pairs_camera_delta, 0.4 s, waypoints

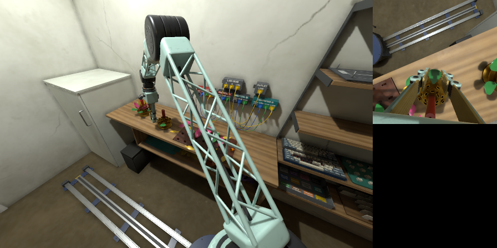R -272 -45 1024, -3 82 57, -51 -51 70, 41. Base. Head -20 37. Camera 682, 0 -80 -60

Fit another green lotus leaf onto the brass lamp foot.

position x=+0 y=+2 z=+2 rotation rx=+0.0 ry=+0.4 rz=+0.3 grip=-2 | base forward=+0 left=+0 turn_left=+0.0
